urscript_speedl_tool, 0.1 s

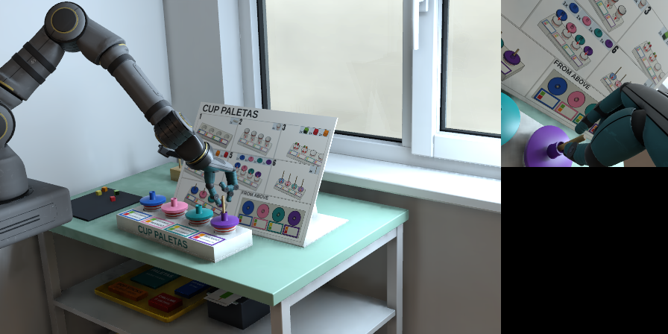R -89 527 1512, 5 100 3, 82 -6 57, 6, tips 12 26 104, 13 53 106, 5 37 62. Base. Camera 640, -2 29 96, 100 6 0

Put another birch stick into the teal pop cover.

speedl(in_tool([0.091, 0.016, -0.141, 0.04, 0.01, -0.09]), a=5)
rq_move(225)
set_thumb([0.000, 0.000, 0.000])
set_index([0.000, 0.000, 0.000])
set_middle([0.000, 0.000, 0.000])
set_base([0.000, 0.000, 0.00])
